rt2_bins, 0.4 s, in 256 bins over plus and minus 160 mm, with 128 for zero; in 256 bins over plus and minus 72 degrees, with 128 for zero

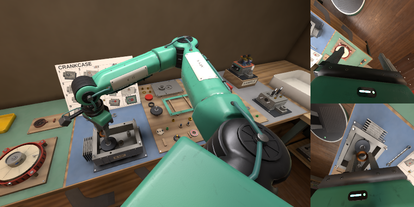R 485 -170 141, 0 1 -100, 99 15 0, 37. L 465 317 428, 0 0 -100, 0 100 0, 110. Base. Head -49 42. Camera 110 -62 597, 49 -56 -68, -75 -66 0

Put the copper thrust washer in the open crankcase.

0 129 129 123 128 128 128 193 128 128 128 128 128 128 0 128 128 128 128 128
